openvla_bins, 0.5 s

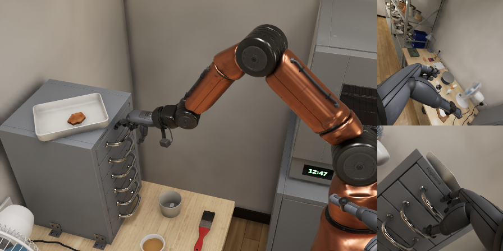R -180 28 1224, -46 59 66, -84 -53 -11, 45, tips 13 2 105, 13 82 105, 5 36 62, -9 34 55. L 178 138 538, -72 -8 69, 52 -71 46, 81, tips 13 10 103, 18 -89 104, 3 -89 105, -11 -90 102. Camera 817, -1 -78 -63

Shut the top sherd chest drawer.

123 127 129 128 127 129 130 128 128 128 128 123 128 128 128 128 128 128 128 128 128 128 128 128 128 255 128 128 128 128 128 128 128 128 128 128 128 128
